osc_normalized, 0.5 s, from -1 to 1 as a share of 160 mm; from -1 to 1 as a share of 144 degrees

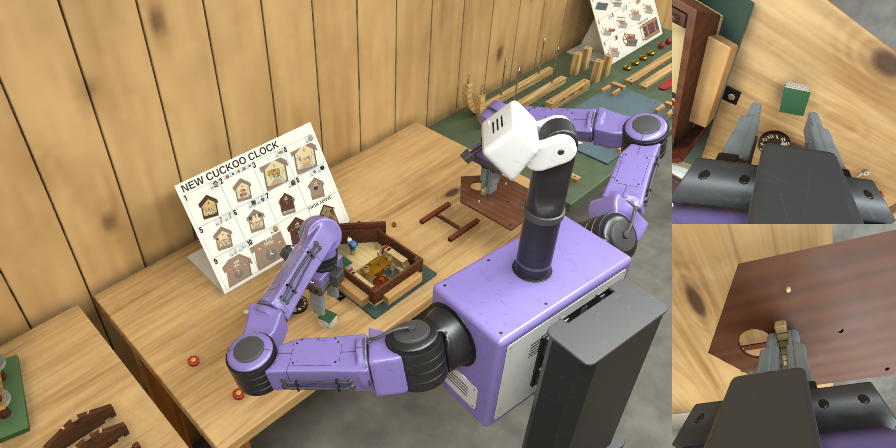R 485 -357 974, 0 0 -100, -99 -12 0, 11. L 452 194 913, 1 -1 -100, -42 91 -1, 52. Base. Camera -460 726 2031, 65 -41 -64, -57 -82 -5

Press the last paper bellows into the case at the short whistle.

[0.000, 0.000, 0.000, 0.000, 0.000, 0.000, 0.99, -0.004, 0.006, -0.005, -0.001, 0.002, -0.003, -0.12, 0.000, 0.000, 0.000]
